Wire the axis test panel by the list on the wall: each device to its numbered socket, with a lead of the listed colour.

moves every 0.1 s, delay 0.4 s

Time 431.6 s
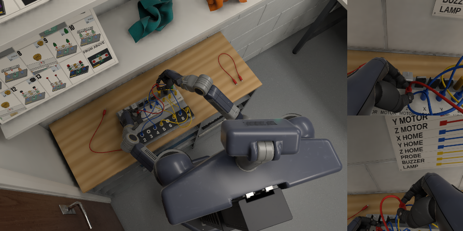C571 R482796388432570477468500595002t515535624i516558625m507545563r490543556l478542551e580808341 L452843371542574552575503434002t516465624i516442625m507455563r490457556l478458551e506816274

hold
L502507498t501481493i504520492
L502510497t502477491i505524489
L502512497t501476490i504525488
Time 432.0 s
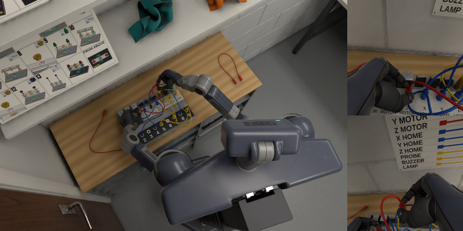C571 R482796388432570477468500595002t515535624i516558625m507545563r490543556l478542551e580808341 L453844371542574552575504434001t516465624i516442625m507455563r490457556l478458551e507816273

L501510498
L502507498
L503504498
L502501499
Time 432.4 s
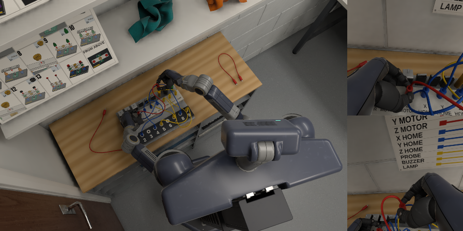C571 R482796388432570477468500595002t515535624i516558625m507545563r490543556l478542551e580808341 L453846370542574552575503434001t516465624i517442625m507455563r490457556l478458551e507816273

L501498500
L501498500
Rt504516494i503484494 L501498500
hold
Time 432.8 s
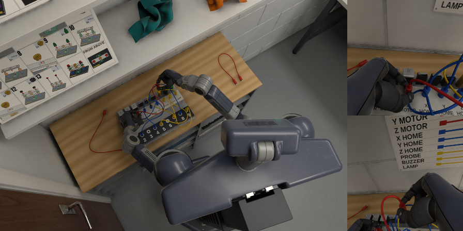C571 R482796388432570477468500595002t515535624i516558625m507545563r490543556l478542551e580808341 L453847370542574552575504434001t517465624i516442625m507455563r490457556l478458551e507816273

hold
hold
hold
L501502499
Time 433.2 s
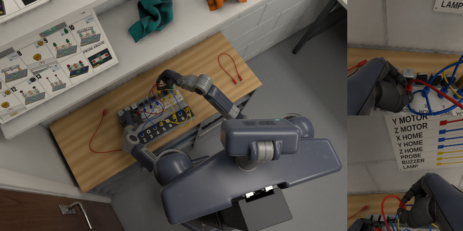C571 R482796388432570477468500595002t516535624i516558625m507545563r490543556l478542551e580808341 L453846371542575552575503434001t516465624i516442625m507455563r490457556l478458551e507816273

L502506498
Rt501515495 L503510497
L503512496
L503511497
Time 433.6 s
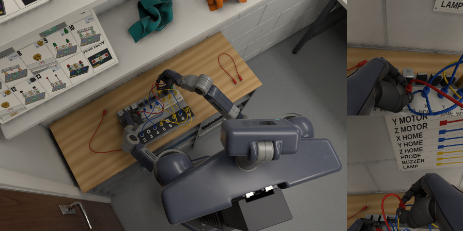C571 R482796388432570477468500595002t517535624i516558625m507545563r490543556l478542551e580808341 L453846371542574552575503434001t516465624i516442625m507455563r490457556l478458551e507816273

hold
L502505498
L502501499
L501501500
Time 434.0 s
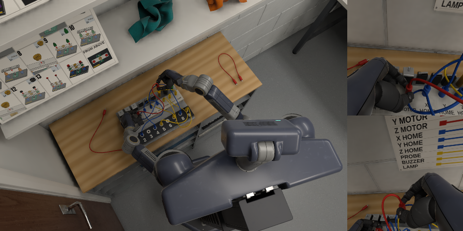C571 R482796388432570477468500595002t516535624i516558625m507545563r490543556l478542551e580808341 L453848370542574553575504435001t517464624i516442625m507455563r490457556l478458551e507815273

hold
L502501499
hold
Li505525489
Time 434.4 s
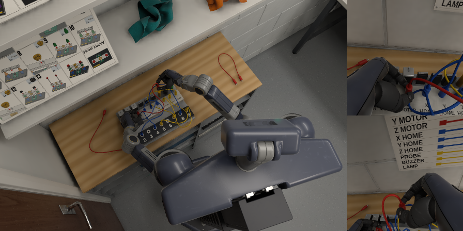C571 R482796388432570477468500595002t516535624i516558625m507545563r490543556l478542551e580808341 L453847371542574552575503434001t517464624i516442625m507455563r490457556l478458551e507816273

Lt500484494i503518493m500500502r500501502l500501501
Lt499497499i501504498m500501507r500502506l501502505
Lt498506501i499494500m499501510r500501506l501503506
Lt498508501i499492500r500502508l501502507
L501501499t498508500i499492500m500500505
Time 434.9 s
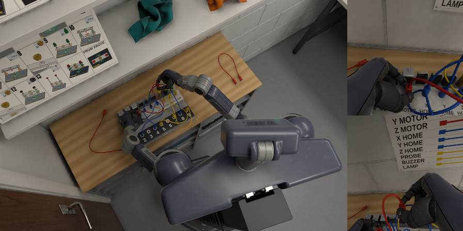C571 R482796388432570477468500595002t516535624i516558625m507545563r490543556l478542551e580808341 L453847371542574552575503434001t517465624i516442625m507455563r490457556l478458551e507816273

Lt498507500i500496500l500500502
Lt498506500i500499500l500500501
R502500497500501500500 L500499498t498505501i500501500m500500501
R507503485500504500500 L497493495
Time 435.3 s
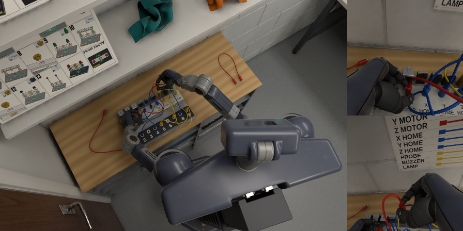C571 R482796388432570477468500595002t516535624i516558625m507545563r490543556l478542551e580808341 L453848371542574552575503434007t516468624i515436625m506457572r490459564l479461558e507816273

R512507472500508499500 L493486490500502500500t498503501
R513508468501513499500 L490479486500506500500t499499500
R512508470501517498500 L487474484501510499500t500497500
R510509474500518498500 L485473484501514499500t501497500
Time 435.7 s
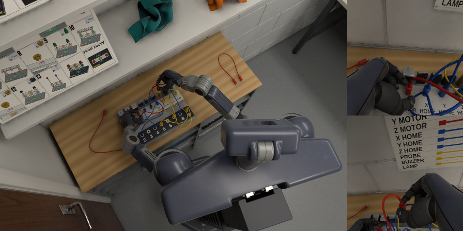C571 R483796387432570478470500595002t516535624i516558625m507545563r490543556l478542551e580809341 L452847370542574551575503434013t516474624i515434625m507457574r490460566l478461559e507816273

R509509477500518498500 L484473484500516499500
R508510479500519498500 L485475485500516499500
R508511480500519499500 L487476485500516499500
R507512481499518499500 L488476486500516499500
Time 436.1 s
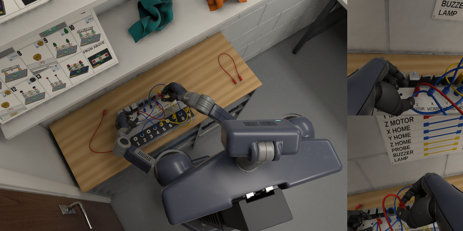C571 R488800375430571493490499599002t516535624i516558625m507545563r490543556l478542551e584813331 L448838364548574547568503427013t514474625i515434625m507457574r490460566l478461559e505816278

R506514483499518498500 L489477488500516499500e464492521
R504516488499518498500 L489476491500516499500
R502518491499518498500 L490475494500515499500
R501520495499518498500 L491474498500515499500
